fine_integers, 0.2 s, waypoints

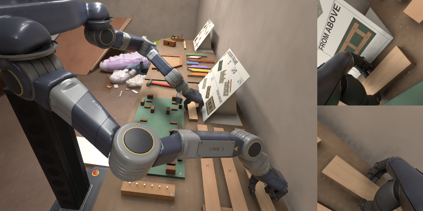R 723 -206 20, 0 -7 -100, 100 4 0, 40, tips 15 19 124, 24 73 125, 6 73 125, -10 42 56, -22 42 51. L 523 258 20, -1 34 -94, -100 -3 0, 40, tips 15 -19 124, 24 -73 125, 6 -74 125, -10 -41 57, -22 -41 51. Base. Camera 408 -583 573, -7 83 -55, 99 10 3
72265,-20632,2027,21433,22210,-782,3954,1542,1872,12416,2360,7323,12532,630,7329,12539,-1010,4167,5616,-2173,4182,5092,52320,25765,1953,-20616,20035,3639,3958,1542,-1889,12416,2376,-7335,12548,619,-7360,12507,-958,-4137,5696,-2176,-4126,5146,0,0,0

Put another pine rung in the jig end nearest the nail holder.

72267,-20618,3930,21436,22213,-789,2457,1625,3055,12220,2288,6675,12432,607,6770,12329,-1010,4367,5516,-2141,4193,5044,52430,25795,3973,-20590,20021,3621,2513,1623,-3060,12223,2300,-6666,12449,605,-6779,12339,-1058,-4237,5596,-2120,-4054,5193,2,-5,-1
